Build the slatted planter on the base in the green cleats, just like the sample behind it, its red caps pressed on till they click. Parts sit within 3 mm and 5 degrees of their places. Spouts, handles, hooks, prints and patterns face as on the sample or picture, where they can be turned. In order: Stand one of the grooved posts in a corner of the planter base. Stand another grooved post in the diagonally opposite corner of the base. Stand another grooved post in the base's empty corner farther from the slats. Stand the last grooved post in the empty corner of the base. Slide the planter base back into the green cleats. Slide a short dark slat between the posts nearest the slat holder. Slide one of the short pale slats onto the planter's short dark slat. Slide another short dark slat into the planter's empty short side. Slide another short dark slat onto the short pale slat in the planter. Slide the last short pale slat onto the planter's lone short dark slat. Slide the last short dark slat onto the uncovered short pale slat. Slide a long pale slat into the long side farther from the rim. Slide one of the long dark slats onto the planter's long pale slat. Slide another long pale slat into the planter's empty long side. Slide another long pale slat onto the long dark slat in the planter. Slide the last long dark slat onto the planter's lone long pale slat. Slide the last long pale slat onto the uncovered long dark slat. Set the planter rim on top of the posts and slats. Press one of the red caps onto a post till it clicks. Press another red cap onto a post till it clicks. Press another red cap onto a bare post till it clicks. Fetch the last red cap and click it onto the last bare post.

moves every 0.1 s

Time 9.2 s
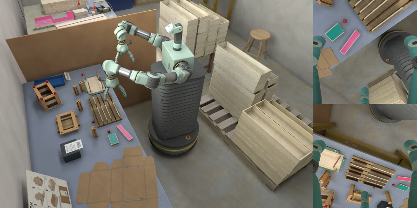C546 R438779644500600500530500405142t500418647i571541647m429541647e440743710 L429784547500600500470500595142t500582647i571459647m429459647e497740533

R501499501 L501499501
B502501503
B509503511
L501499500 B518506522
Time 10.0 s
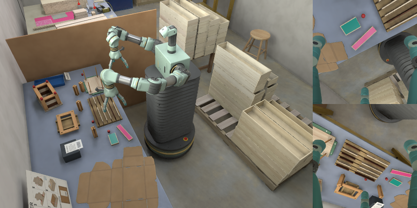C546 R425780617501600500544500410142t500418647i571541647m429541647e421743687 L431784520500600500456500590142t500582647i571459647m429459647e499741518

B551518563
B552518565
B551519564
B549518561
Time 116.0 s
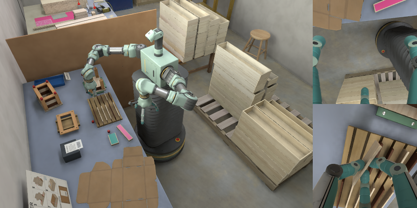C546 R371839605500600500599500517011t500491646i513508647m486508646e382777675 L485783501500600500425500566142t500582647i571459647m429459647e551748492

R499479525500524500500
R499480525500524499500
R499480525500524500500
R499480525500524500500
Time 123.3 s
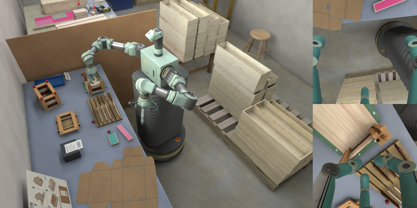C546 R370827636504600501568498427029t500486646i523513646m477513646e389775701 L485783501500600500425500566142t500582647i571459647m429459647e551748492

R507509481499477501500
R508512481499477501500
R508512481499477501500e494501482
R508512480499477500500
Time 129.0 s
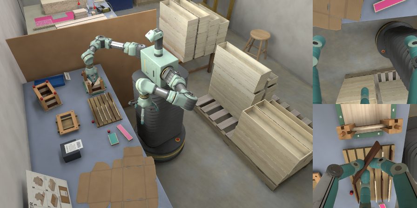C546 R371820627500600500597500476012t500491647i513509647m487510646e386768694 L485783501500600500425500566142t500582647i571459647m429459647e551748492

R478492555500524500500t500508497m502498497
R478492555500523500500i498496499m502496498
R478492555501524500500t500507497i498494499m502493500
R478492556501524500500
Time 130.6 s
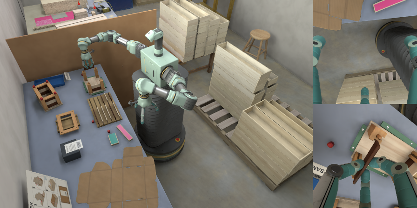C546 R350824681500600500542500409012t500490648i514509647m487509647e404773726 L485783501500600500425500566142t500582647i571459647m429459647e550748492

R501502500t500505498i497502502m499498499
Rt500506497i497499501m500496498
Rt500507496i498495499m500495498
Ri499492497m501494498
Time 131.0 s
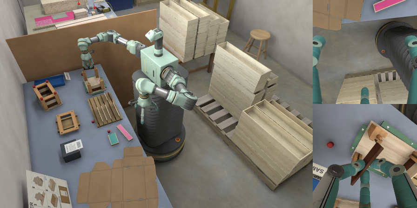C546 R350825681500600500543500409011t500492647i512511648m486508646e404773726 L485783501500600500425500566142t500582647i571459647m429459647e550748492

hold
R500498501499496497500
R499498501499492493500t500501500i501498499m501500501
R499499501501492490500i502496498m502500501
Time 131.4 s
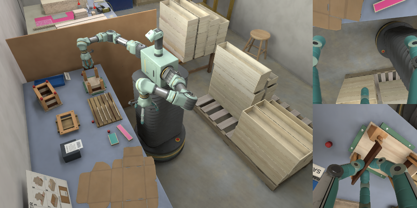C546 R350824682505600499547497412012t500491647i513509647m486509647e403773725 L485783501500600500425500566142t500582647i571459647m429459647e550748492

R499501500503495490500t500502499i502495498m503499501
R500503500503499492500t500504498i502494498m503497501
R500504499503500495500t500506496m502495499
R500503499t500508495i500496500m500494498
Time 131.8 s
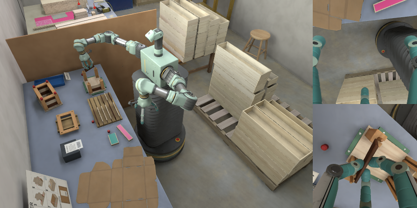C546 R349826682514599502549495413011t500490647i515506646m488509648e399772721 L485783501500600500425500566142t500582647i571459647m429459647e550748492

R499503499
hold
R500502500499500502500
R501501500498500504500t500502500i498502500m498498499
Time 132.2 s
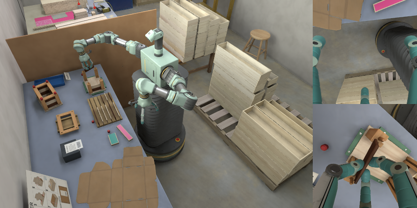C546 R349827682514599503549495413011t500490647i515507646m488509647e399772720 L485783501500600500425500566142t500582647i571459647m429459647e550748492

R502502501497500506500t500504500i497503501
R503503501497500506500t500505500i496503501m497496499
R503506501497500505500t500507499m497495499
R503512501t500508497i498498499m497493498
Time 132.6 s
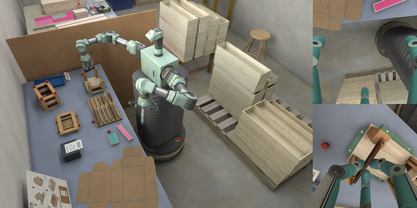C546 R349828682508600500549496413011t500492648i512510648m487510646e402773724 L485783501500600500425500566142t500582647i571459647m429459647e550748492

R502519500500500502500t500507496i500496499m497491499
R501528500
R501538501502500501500t500499499i503497500m500497502
R501544502503500501500t500498499i505495500m499495503
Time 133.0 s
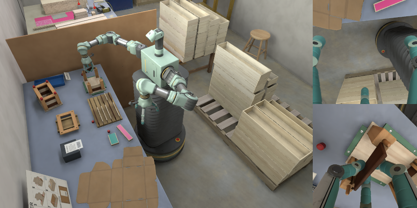C546 R350836681505600500550497413010t500492647i512509647m487510646e402775724 L485783501500600501425499566142t500582647i571459647m429459647e550748492

R500545503503500501500i507494499m499492502
R501535501502500501500i503498500m500496501
R502526501t500501500i500502500m501501499
R503518501501500501500i497504501m501504499e497501497
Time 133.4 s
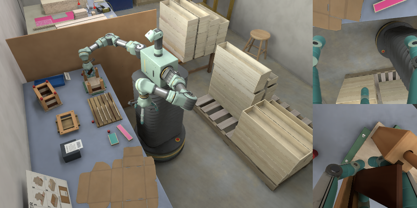C546 R349848681505600503550500413011t500491646i515506646m487504648e401779723 L484783501500600500425500566142t500582647i571459647m429459647e550748492

R502512501i496505501m500503499e498500497
Ri495504500
Ri498500500
R501499500i501497500
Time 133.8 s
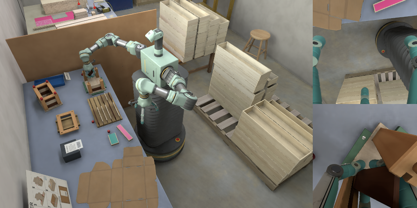C546 R350852682504600503550501413010t500492646i511511647m487507647e401779723 L485783501500600500425500566142t500582647i571459647m429459647e550748492

R501499500i502497500
hold
Ri501499500
Rt500492501i508504500m494504500
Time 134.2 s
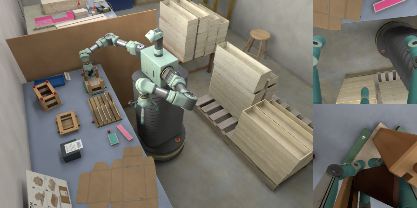C546 R350852682504600503550500413010t500492646i513508647m487507647e401779723 L485783501500600500425500566142t500582647i571459647m429459647e550748492

Ri509505499
Ri508505498
Rt500498500i509505498
Ri508505500
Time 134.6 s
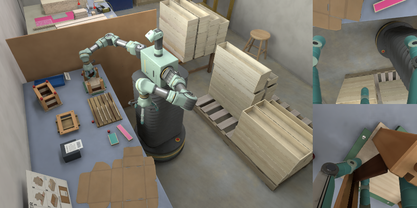C546 R349852682504600503550500413025t500485647i520513645m481511647e401779723 L485783501500600500425500566142t500582647i571459647m429459647e550748492

Ri506503503
Ri499499503
Ri492494502
Ri492494502
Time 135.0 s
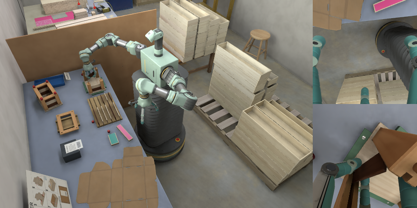C546 R350852682504600503550500413026t500485647i521514648m481511647e401779723 L485783501500600500425500566142t500582647i571459647m429459647e550748492

Ri491493501
Ri490493498
Ri491494496
Ri498498497
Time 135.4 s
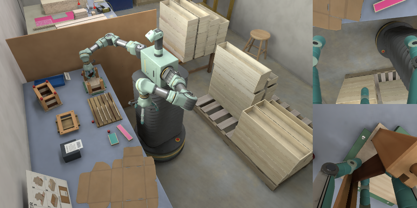C546 R350852682504600503550501413019t500485647i513508648m481511647e401779723 L485783501500600500425500566142t500582647i571459647m429459647e550748492

Ri508504499
Ri509505499
Ri509505498
Ri510505499
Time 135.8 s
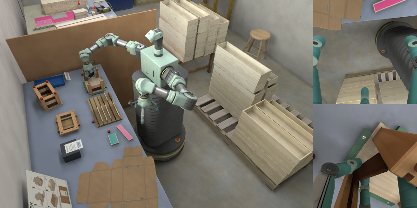C546 R349852682504600503550501413025t500485647i520513645m481511647e401779723 L485783501500600500425500566142t500582647i571459647m429459647e550748492

R502498500500501501500i509505501
R503498499501505505500i506503504
R503498499501508507500i496497503
R503496499501507507500i494496502
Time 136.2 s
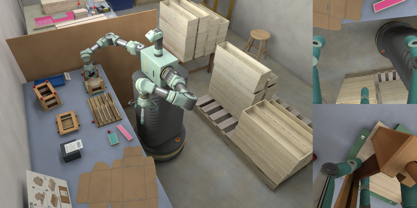C546 R350852681499600504544504410028t500485647i524515648m481511647e402779724 L485783501500600500425500566142t500582647i571459647m429459647e550748492

R502494500i494496499
R501492500i497497499
R501490500
R501490500i499499499
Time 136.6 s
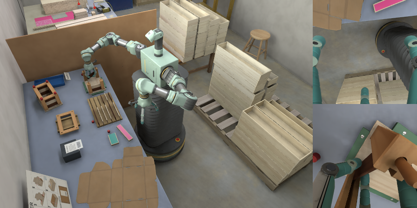C546 R350850681497600505543505410025t500485647i520512648m481511647e403779725 L485783501500600500425500566142t500582647i571459647m429459647e550748492

R501490500
hold
hold
hold
Rt500502500i499499500m501499500
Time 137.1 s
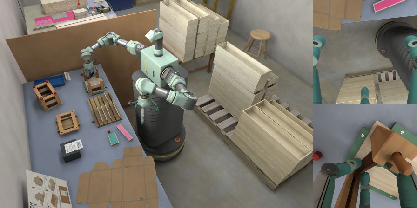C546 R350848681497600504543505410024t500485647i519511647m481511647e403778726 L485783501500600500425500566142t500582647i571459647m429459647e550748492

Rt500507500i494496500m506496500
hold
hold
Rt500504499m504498499
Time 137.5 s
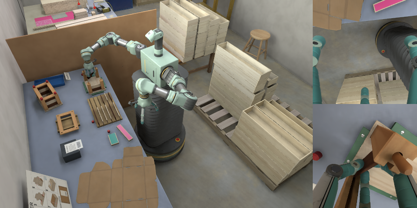C546 R350848681497600504543505410015t500490648i515509647m485509648e403778726 L485783501500600500425500566142t500582647i571459647m429459647e550748492

Rt500506498i496498499m506497498
Rt500508497i494497498m507496497
Rt500509496i493496497m508495496
Rt500509495i492494496m508494495
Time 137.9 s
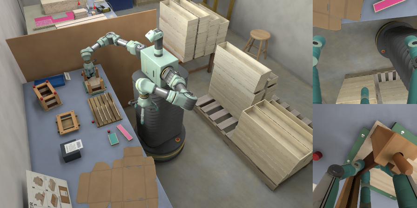C546 R350848681497600504543505410011t500492647i514509647m487509647e403778726 L485783501500600500425500566142t500582647i571459647m429459647e550748492

Rt500509495i493493496m507492495
hold
hold
hold
R500497500501500498500
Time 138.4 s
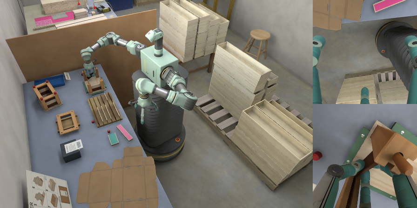C546 R350848681497600504543505410011t500492647i513509647m487509647e403778726 L485783501500600500425500566142t500582647i571459647m429459647e550748492

R500495500502500496500
R499494500503500494500
R499492500503500494500
R500490500503500495500
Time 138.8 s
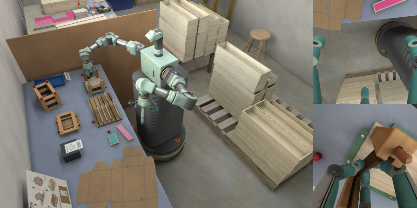C546 R350847681502600507543505410010t500492647i513509647m487509646e401778723 L485783501500600500425500566142t500582647i571459647m429459647e550748492

R501487500
R502486500
R501486500
R501490500
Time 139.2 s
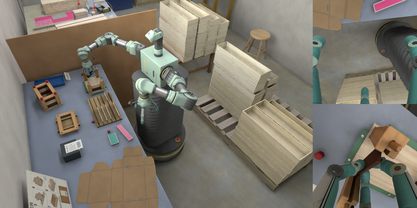C546 R350843681506599509543505410010t500492647i513509647m487508646e400777722 L485783501500600500425500566142t500582647i571459647m429459647e550748492

hold
hold
hold
R501491500
R501483500
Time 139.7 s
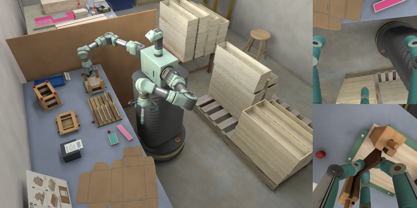C546 R350841681506599509543505410010t500492647i513509647m487508646e400776722 L485783501500600500425500566142t500582647i571459647m429459647e550748492

R501476500
R501474501
R501474501
R501474501
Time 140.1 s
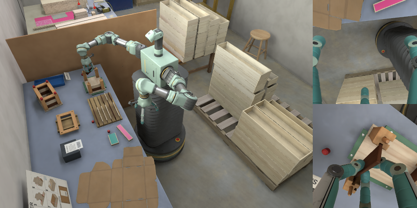C546 R349834681506599509543505410010t500492647i513509647m487508646e400774722 L485783501500600500425500566142t500582647i571459647m429459647e550748492

R502473500
R501470500
R502464499499497500500
R502459498497493501500
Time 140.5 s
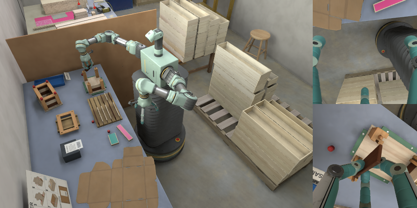C546 R349824681506599508544505410010t500492647i513509647m487508646e400771722 L485783501500600500425500566142t500582647i571459647m429459647e550748492

R504460490495487501500
R506466479494483501500
R509479463494480501500
R512490450493479502500
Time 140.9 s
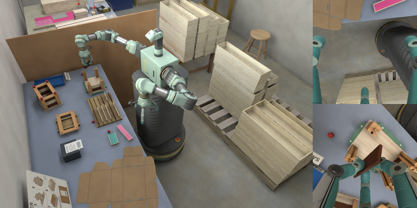C546 R351812675503600503559500419010t500492647i513509647m487508646e400767720 L485783501500600500425500566142t500582647i571459647m429459647e550748492

R514498442493479502500
R514501439492479502500
R514501438492479501500
R514502438492479501500
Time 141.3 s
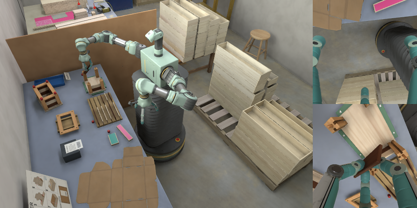C546 R354812657501600496575496434010t500492647i513509647m487508646e395768713 L485783501500600500425500566142t500582647i571459647m429459647e550748492

R515501438492479501500
R515501439492479502500
R514501439492479502500
R514502439492479502500e486500462
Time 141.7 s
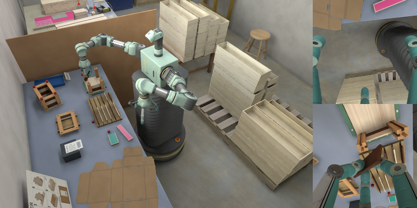C546 R359813633502599486591493458010t500492647i513509647m487508646e389769702 L485783501500600500425500566142t500582647i571459647m429459647e550748492

R514502439493479501500e487502460
R514502440493480501500e488503458
R513503441492480502500e489508457
R512507445492479502500e492508461
